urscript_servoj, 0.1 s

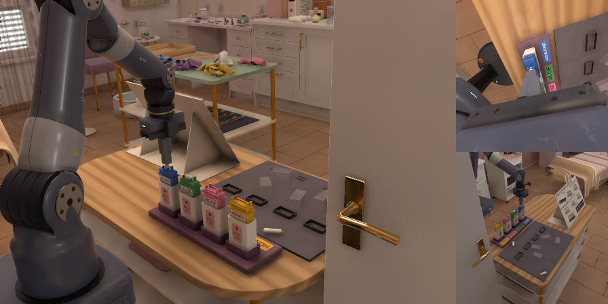R joints -19 30 93 0 57 -66, 460 138 176, 0 0 -100, 100 -9 0, 0. Torso joints 543. Base. Camera -258 -742 647, 68 63 -38, 66 -75 -5
servoj([-0.3313, 0.5263, 1.6186, 0.0012, 0.9980, -1.1540])
rq_move(255)
set_torso([0.543])
set_base([0.000, 0.000, 0.0000])

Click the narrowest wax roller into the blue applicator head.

servoj([-0.3319, 0.5432, 1.6278, 0.0013, 0.9725, -1.1535])
set_base([0.000, 0.000, 0.0001])
